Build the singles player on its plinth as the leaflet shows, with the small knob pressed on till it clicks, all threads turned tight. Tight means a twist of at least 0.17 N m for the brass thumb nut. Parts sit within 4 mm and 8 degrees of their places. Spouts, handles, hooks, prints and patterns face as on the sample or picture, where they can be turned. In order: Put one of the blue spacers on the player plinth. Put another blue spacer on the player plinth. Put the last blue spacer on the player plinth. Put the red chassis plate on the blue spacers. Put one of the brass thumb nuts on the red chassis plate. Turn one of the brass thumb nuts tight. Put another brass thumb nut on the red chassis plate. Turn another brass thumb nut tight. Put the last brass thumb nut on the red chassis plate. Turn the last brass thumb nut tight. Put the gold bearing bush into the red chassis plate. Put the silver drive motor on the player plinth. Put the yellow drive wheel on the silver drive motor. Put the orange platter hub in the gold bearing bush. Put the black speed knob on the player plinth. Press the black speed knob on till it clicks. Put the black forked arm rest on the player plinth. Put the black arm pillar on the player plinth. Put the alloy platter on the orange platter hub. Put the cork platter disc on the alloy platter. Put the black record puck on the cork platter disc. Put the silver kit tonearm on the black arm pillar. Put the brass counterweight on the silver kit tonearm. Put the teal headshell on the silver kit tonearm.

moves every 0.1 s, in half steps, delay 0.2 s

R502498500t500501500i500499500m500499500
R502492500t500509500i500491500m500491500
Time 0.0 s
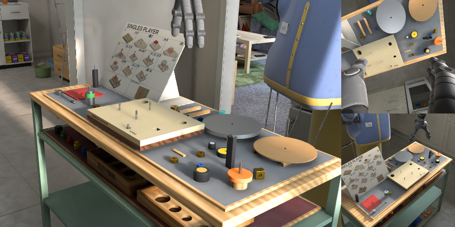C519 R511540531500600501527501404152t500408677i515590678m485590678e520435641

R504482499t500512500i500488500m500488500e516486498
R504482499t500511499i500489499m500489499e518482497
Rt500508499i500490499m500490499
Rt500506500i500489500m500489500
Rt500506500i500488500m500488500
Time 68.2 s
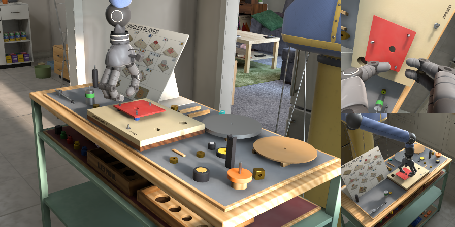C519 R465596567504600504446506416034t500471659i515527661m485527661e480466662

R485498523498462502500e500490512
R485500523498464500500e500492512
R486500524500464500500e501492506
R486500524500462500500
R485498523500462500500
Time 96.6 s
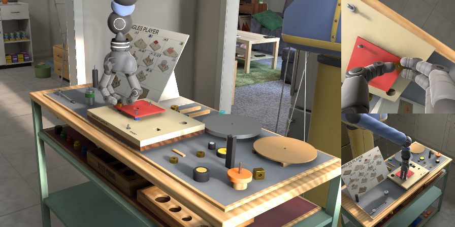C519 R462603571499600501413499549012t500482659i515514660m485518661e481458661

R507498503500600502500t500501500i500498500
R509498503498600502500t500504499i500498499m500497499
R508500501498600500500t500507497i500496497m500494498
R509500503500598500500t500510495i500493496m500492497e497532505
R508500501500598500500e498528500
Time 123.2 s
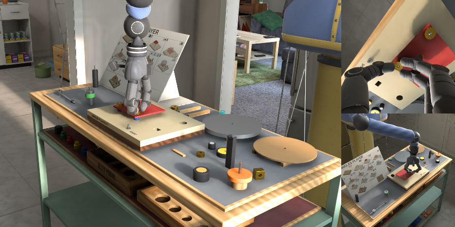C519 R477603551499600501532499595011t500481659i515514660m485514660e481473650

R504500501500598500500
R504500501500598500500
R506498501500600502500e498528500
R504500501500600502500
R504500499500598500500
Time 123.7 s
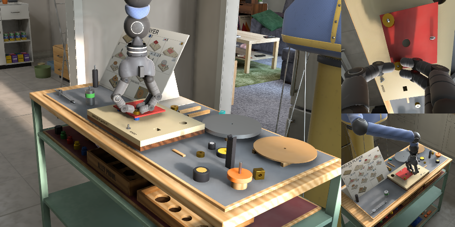C519 R477603551499600500595500532011t500481659i515514660m485514660e480481654

R504500501500600500500e500530500
R504500501500600500500
R504500501498600500500
R504500501498598500500e501524504
R504500501500598500500
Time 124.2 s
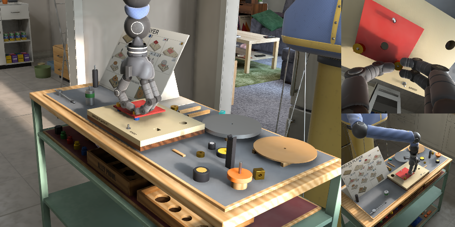C519 R477603551499600501581501442011t500481659i515514660m485514660e480488655

R504500501500598502500
R504500501500598502500
R504500501500598500500e502522500
R504500501498598500500
R504500501498598500500
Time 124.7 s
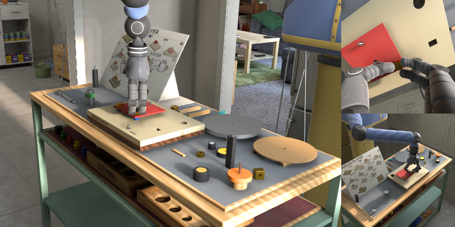C519 R477603551499600501502501400011t500481659i515514660m485514660e480494656

R504500501500598500500
R504500501500596500500e502516500
R504500501500574500500
R504500501500536500500
hold
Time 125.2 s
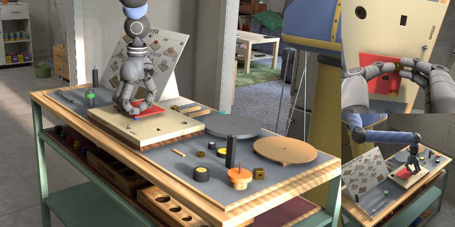C519 R478603551499600501422500437011t500481659i515514660m485514660e480499656

hold
R504500501500496500500t500507497i500494497m500494497e500494498
R504500501500494500500t500502499i500498499m500498499e499484494
R504500501500488500500t500499500i500501500m500501500e499480492
R504500501500476500500t500497500i500502500m500502500
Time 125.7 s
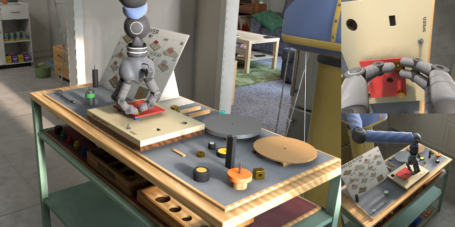C519 R478603551499600501413500450011t500481659i515514660m485514660e480498656

R504500501500446500500t500496500i500504500m500504500
R502498500500416500500t500496500
R502496500500404500500t500499500
R504496499502404500500i500502500m500502500
R504496499502402500500t500501500m500502500
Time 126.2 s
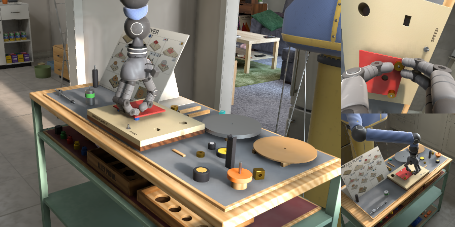C519 R478603551499600501440500420018t500477659i515518660m485518660e480494656

R504496499500402500500
R502494500500402500500t500501500e499478494
R502496500500402500500
R502496500502404500500
R502496500502404500500e500482488
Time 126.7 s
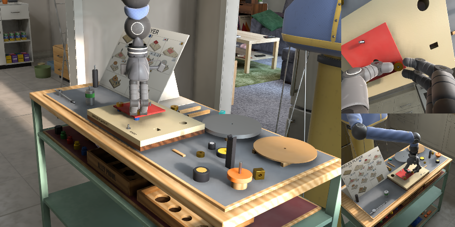C519 R478603551499600501527501404019t500478659i515520660m485520660e480489655

R504498499500404500500
R504496499500402500500e501478494
R502496500502402500500
R502496500502402500500e500474490
R504498499500404498500
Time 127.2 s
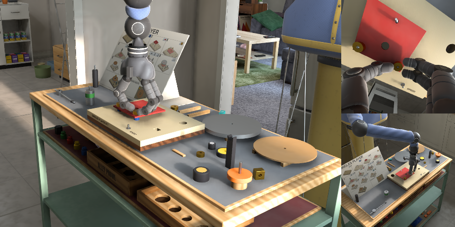C519 R478603551499600501593501463019t500478659i515520660m485520660e480483654

R504496499500402500500
R504498499500402500500e504474485
R504498499502404500500
R504496497500404500500
R504498499500402500500
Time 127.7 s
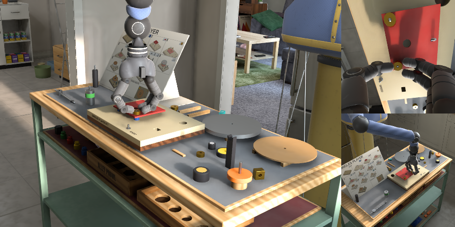C519 R478603551499600501585500552019t500478659i515520660m485520660e480475651

R502496502500402500500e506472485
R504496499500404500500
R504496499502402500500
R502496500502400500500
R502496500500400500500e509468480
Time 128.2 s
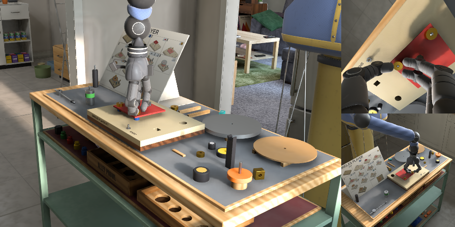C519 R478603551499600501510499599019t500478659i515520660m485520660e482467648

R502496500500398500500
R504496499500398500500
R504496499500398500500
R504496499502404500500
R504496499502436500500
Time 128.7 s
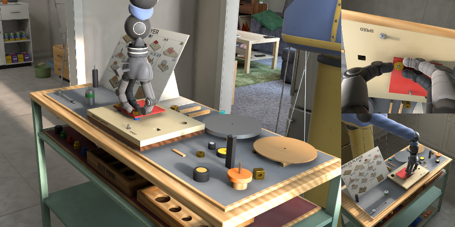C519 R478603551499600501424499565019t500478659i515520660m485520660e484457643

R502498500500476500500
hold
hold
R502496500500504500500t500503500i500497500m500497500
R504496499500506500500t500505500i500495500m500495500e495520505
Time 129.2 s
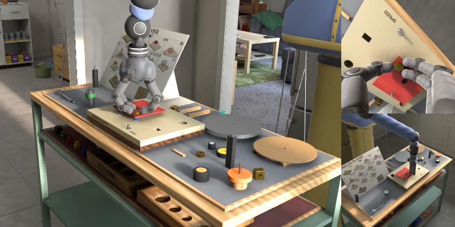C519 R478603551499600501403499523019t500478659i515520660m485520660e486453640

R504496499500512500500i500495500m500495500e490532514
R502498502500524500500t500504500i500495500m500495500
R502498502500556500500t500499500i500495500m500500499
R502498502500586500500t500501499i500499499m500498499
R504500501500598500500t500505496i500497497m500496497
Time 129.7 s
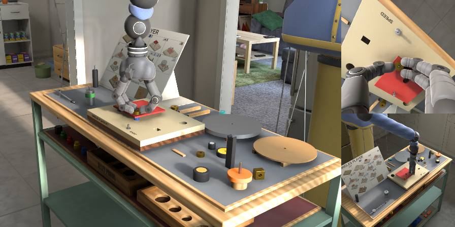C519 R478603551499600501406499533011t500482659i515515660m485516661e484457643

R504500501500602502500t500508495i500495496m500493496
R504498501500602502500t500508495i500494496m500492496
R505498503500598500500t500508496
R505498503500592500500e494532513
R507498503500588502500e498520500
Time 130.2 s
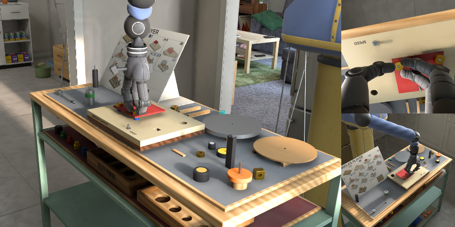C519 R477603551499600501466499594011t500482658i515515660m485516660e482466647

R507498503500590502500e498514502
R507500503500592500500
R507500503500596500500
R507500503500598500500
R506500501500598502500e497530505
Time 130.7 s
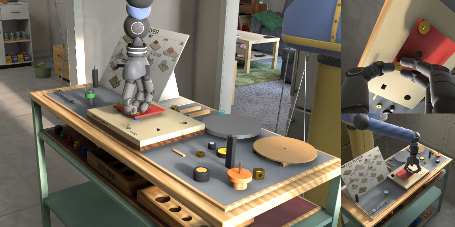C519 R477603551499600501549500587011t500482658i515514660m485516660e481472650

R508500501500600502500
R508500501500598500500
R506500501498596500500
R506500501500598500500
R506500499500598500500e500528498
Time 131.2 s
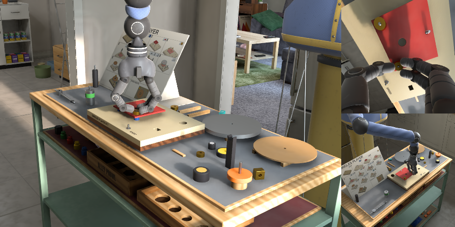C519 R477603551499600501599501514011t500481658i515514660m485515660e480480653

R506500499500598500500
R506500499498598500500
R506500499500596500500e502524502
R504500499500598500500
R506500499500598502500
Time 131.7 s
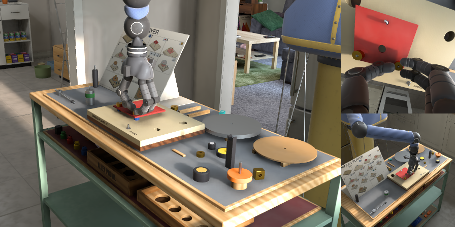C519 R477603551499600501571501430011t500481658i515514660m485516660e480487655

R504500499498598502500e500526502
R504500499498598500500
R504500499500596500500
R502500500500598500500
R502500500498598500500e502524500
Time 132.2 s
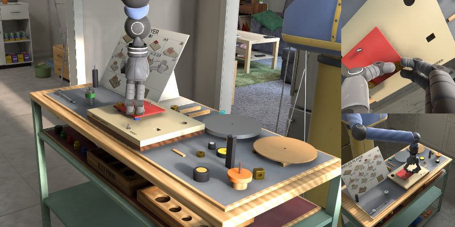C519 R478603551499600501487500401011t500482658i515514659m485516660e480493656

R502500500498598502500
R502500502500576502500
R502500502500536500500
hold
hold
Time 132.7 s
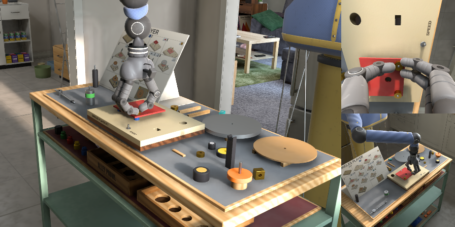C519 R478603551499600501416500445011t500482658i515514659m485516660e480498656

R502500502500496500500t500506497i500495498m500494497e499492494
R502500502500494500500t500502499i500498499m500498499e497476496
R502500502500488500500t500499500i500501500m500501500e497476496
R502500502500476500500t500498500i500502500m500502500
R502500502502446500500t500496500i500504500m500504500
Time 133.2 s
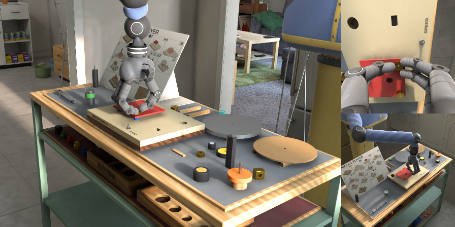C519 R478603551499600501415500447011t500482658i515514659m485516660e480496656

R502498500502418500500i500503500
R504496497500406500500t500499500i500503500
R504496499500404500500
R504496499500404500500
R504496499500404500500
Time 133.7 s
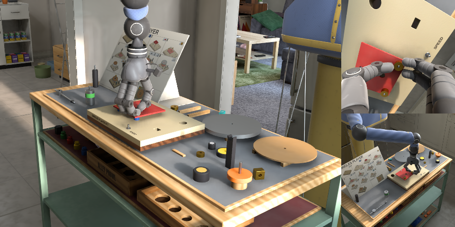C519 R478603551499600501457501410018t500478658i515518660m485520660e480492655

R502496500502402500500e500480490
R502496500502404500500
R504496499500402500500e501478492
R502496500500402500500
R502498500500404500500
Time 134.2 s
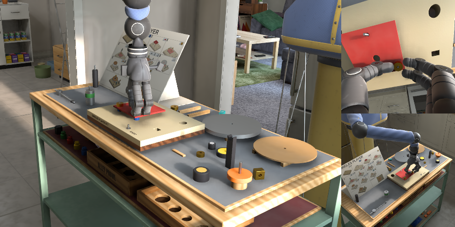C519 R478603551499600501545501411019t500479658i515520660m485520660e480487654

R504500501502404500500e500482490
R502496500502404500500t500500501
R502496498500402500500e502472490
R504496497500402500500
R504494499502402500500
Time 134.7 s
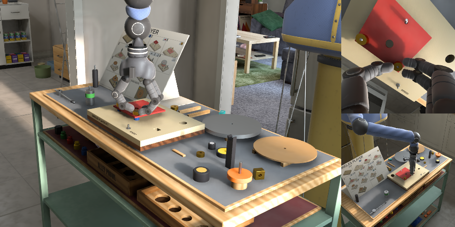C519 R478603551499600501598501482019t500478658i515520660m485520660e480480652

R504498499502404500500
R504498499500404500500e504476487
R504498499500404500500
R504494499500404500500
R504496499502402498500t500500499e506472485
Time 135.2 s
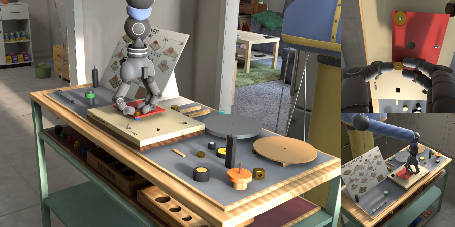C519 R478603551499600501573500568019t500478659i515520660m485520660e481472650

R502496500502402500500
R502496500500400500500
R504498499500398500500
R502496500500398500500e510470476
R504496499502398500500
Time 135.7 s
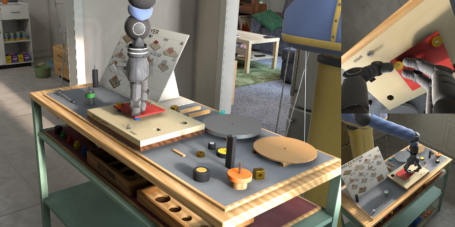C519 R478603551499600501490499599019t500478658i515520660m485520660e483463646

R502494500500400500500
R504496499500400500500e512470476
R504498499500406500500
R504496499500442500500
R502496502500480500500
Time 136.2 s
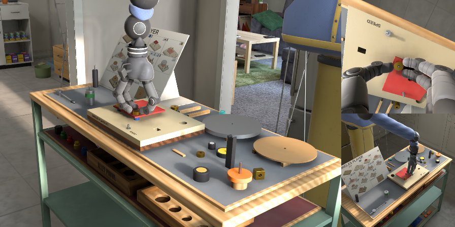C519 R478603551499600501412499548019t500478658i515520660m485520660e486453640

hold
R502498500
Rt500504500i500496500m500496500
R504498499500504500500t500505500m500495500
R504496499500506500500i500496500m500495500e493522507
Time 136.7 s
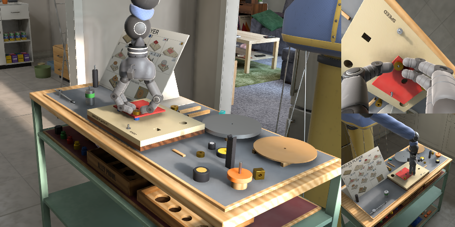C519 R478603551499600501403499523019t500478658i515520660m485520660e487450639

R502496500500512500500t500499500i500495500m500495500e488536514
R502498500500524500500t500498500m500500499
R502498502500554500500t500499500i500501500m500499499
R504498501500586500500t500504498i500500499m500497498
R504498501500600500500t500507497i500497498m500494497
